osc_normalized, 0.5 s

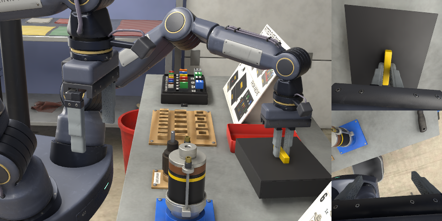R 325 -329 291, 0 0 -100, 0 -100 0, 110. L 622 117 88, 0 0 -100, -93 -36 0, 13. Base. Camera 617 -979 596, -24 90 -36, 96 27 2

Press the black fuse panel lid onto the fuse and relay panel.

[0.000, 0.000, 0.000, 0.000, 0.000, 0.000, -1.00, -0.362, 0.198, 0.403, 0.001, 0.001, -0.015, 1.00, 0.000, 0.000, 0.000]
